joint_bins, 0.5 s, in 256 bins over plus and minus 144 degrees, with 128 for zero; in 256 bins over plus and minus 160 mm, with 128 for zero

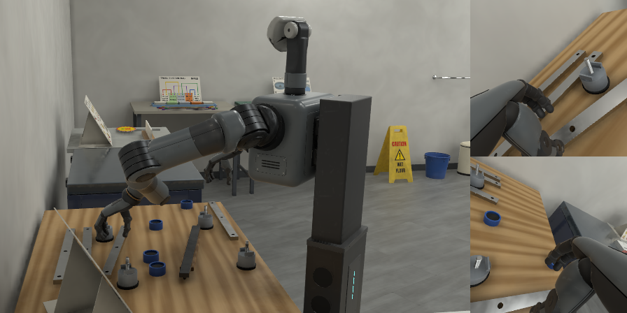R joints -2 71 -21 129 37 -56 43, 494 -292 158, -1 -1 -100, 99 15 -1, 69, tips 16 4 124, 27 89 125, 6 89 125, -16 89 121. L joints 51 61 -86 108 23 -68 114, 573 208 74, 3 -6 -100, -86 -51 0, 47, tips 17 -16 123, 26 -78 125, 6 -81 124, -16 -81 121. Torso joints 734. Base. Camera -603 1421 712, 50 -84 -22, -85 -52 3

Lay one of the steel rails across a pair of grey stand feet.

126 134 132 125 141 136 115 183 128 128 128 128 128 128 128 128 128 128 128 128 128 123 128 123 128 127 129 133 128 131 128 128 126 128 128 127 128 128 128 128 128 128 128 128
